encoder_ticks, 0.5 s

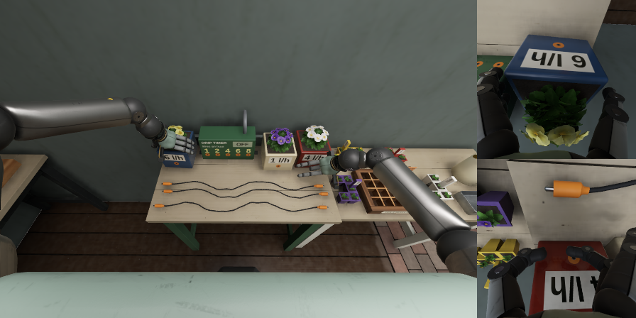R joints 21 47 -28 83 -52 -37 -17, 599 -378 879, 42 4 -90, -11 99 -1, 28, tips 0 -24 129, 23 103 129, 0 22 130, -23 102 129. L joints 90 42 -119 85 -45 -12 39, 659 293 963, 37 -1 -93, 5 100 1, 126, tips 0 85 139, 23 -86 139, 0 -87 138, -23 -85 140. Torso joints 892. Base. Head 0 54. Camera 129 0 1608, 58 0 -81, 0 -100 0
2289,2579,1726,2994,1459,1630,1857,28,0,-24,129,23,103,129,0,22,130,-23,102,129,3071,2528,694,3011,1540,1912,2488,126,0,85,139,23,-86,139,0,-87,138,-23,-85,140,892,0,0,2048,2049,2663

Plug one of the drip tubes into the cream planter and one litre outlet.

2290,2580,1727,2997,1455,1629,1860,28,0,-24,130,23,102,129,0,22,130,-23,102,129,3165,2602,695,3144,1469,1908,2531,126,0,87,137,23,-86,138,0,-87,138,-23,-86,140,890,0,0,2048,2048,2663
